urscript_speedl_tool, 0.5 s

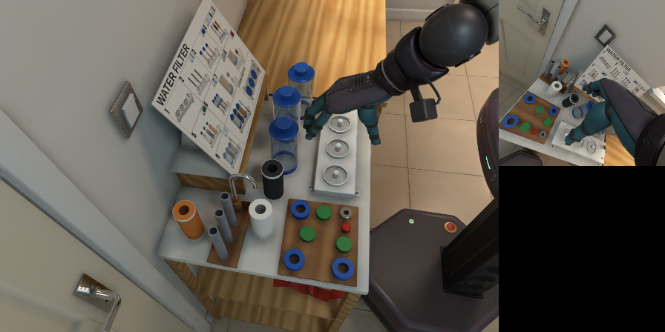R 123 506 407, 0 100 0, -97 0 22, 96, tips 15 -12 123, 21 106 124, 4 106 125, -13 107 122, -28 104 102. Base. Camera 868, -8 82 57, 100 9 0

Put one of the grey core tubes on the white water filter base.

speedl(in_tool([-0.004, -0.002, -0.001, 0.00, 0.00, 0.00]), a=5)
rq_move(0)
set_thumb([0.000, 0.000, 0.000])
set_index([0.000, 0.000, 0.000])
set_middle([0.000, 0.000, 0.000])
set_ring([0.000, 0.000, 0.000])
set_little([0.000, 0.000, 0.000])
set_base([0.026, 0.046, 0.046])
